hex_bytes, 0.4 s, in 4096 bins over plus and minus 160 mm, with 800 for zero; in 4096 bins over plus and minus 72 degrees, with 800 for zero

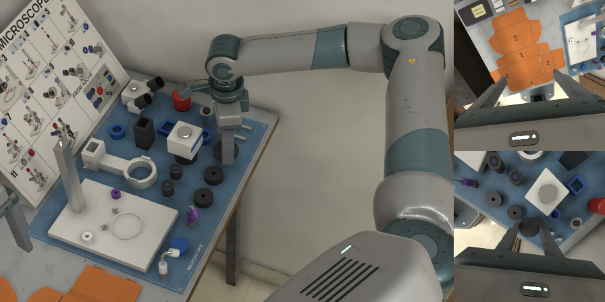R 0 1122 951, 0 100 0, -11 0 99, 56. L -342 877 495, 0 100 0, 55 0 84, 128. Base. Camera 1969, 0 77 64, 100 0 0

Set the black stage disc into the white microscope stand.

AAB49668E7F6803885A43800800800800800800000800800800
